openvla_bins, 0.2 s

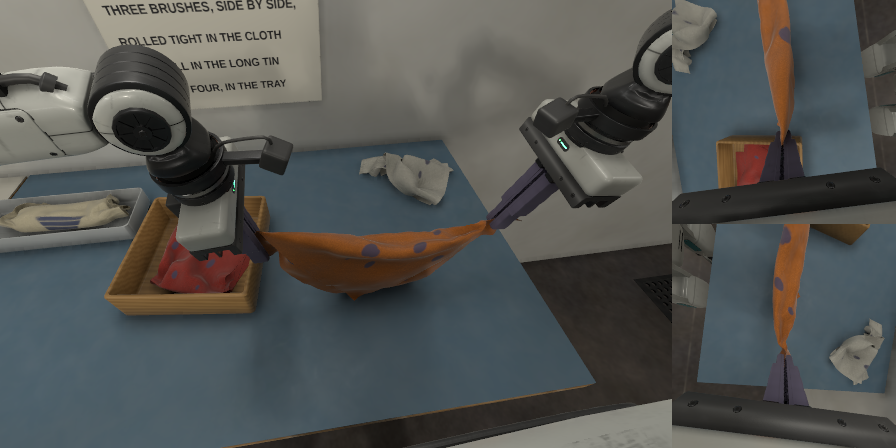R 253 -8 465, -15 54 83, -14 -84 52, 3. L -114 42 445, 11 51 85, 13 84 -52, 2. Base. Head -10 50. Camera 519, 0 -64 -76

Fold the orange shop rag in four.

130 150 131 125 128 128 8 130 150 131 127 129 127 7 128 128 128 128 128
